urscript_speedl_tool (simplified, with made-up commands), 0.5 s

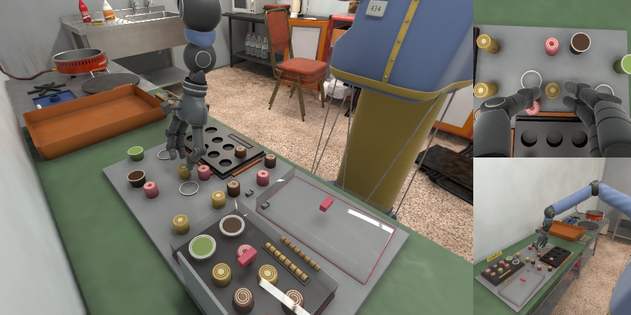R -155 409 554, -25 95 -21, -64 0 77, 40, tips 0 -32 177, 15 30 178, -15 31 178. Camera 490, -1 60 80, 100 2 0

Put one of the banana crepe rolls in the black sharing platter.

speedl(in_tool([-0.002, 0.000, 0.016, 0.00, 0.00, 0.00]), a=5)
rq_move(187)
set_thumb([0.000, 0.000, 0.000])
set_index([0.000, 0.000, 0.000])
set_middle([0.000, 0.000, 0.000])
